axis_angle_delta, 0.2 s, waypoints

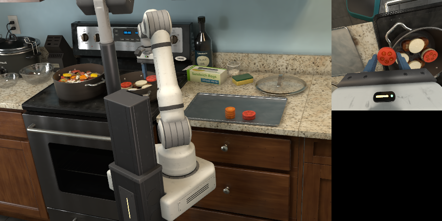R 345 410 155, -1 -1 -100, -32 95 -1, 55. Base. Camera -996 -1084 923, 62 66 -43, 69 -71 -10

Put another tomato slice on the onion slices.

position: -1.6 5.2 -0.5; rotation: 0.61 0.36 0.71 0.7; gripper: 5.5
base: 0.0 0.0 0.0
